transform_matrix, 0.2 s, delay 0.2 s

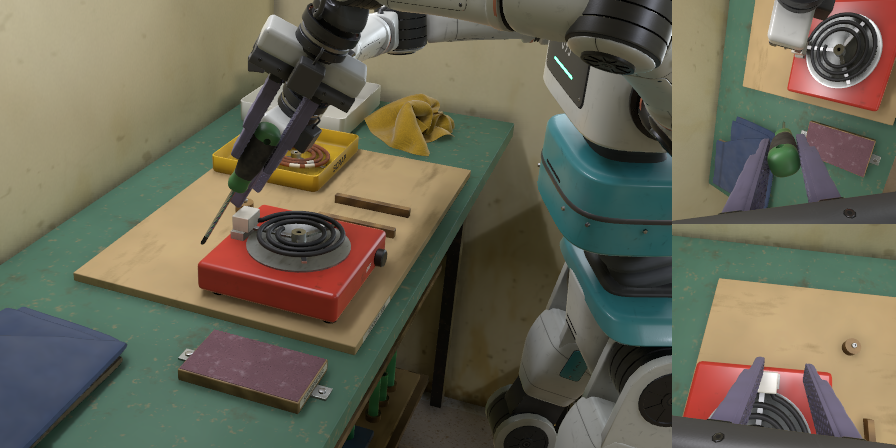R 599 -21 132, 45 -21 -87, -43 -90 -1, 51. L 572 195 284, 45 -15 -88, -89 0 -45, 33. Base. Camera 510 1202 714, -4 -89 -46, -100 2 4
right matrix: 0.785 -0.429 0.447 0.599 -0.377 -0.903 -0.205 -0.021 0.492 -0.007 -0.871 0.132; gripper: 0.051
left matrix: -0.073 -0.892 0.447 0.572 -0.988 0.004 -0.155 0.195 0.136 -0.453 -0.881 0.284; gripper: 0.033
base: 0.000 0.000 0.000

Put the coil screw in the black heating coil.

right matrix: 0.800 -0.566 0.199 0.609 -0.552 -0.824 -0.125 -0.130 0.235 -0.009 -0.972 0.116; gripper: 0.032
left matrix: -0.073 -0.892 0.447 0.572 -0.988 0.004 -0.154 0.194 0.135 -0.453 -0.881 0.284; gripper: 0.000
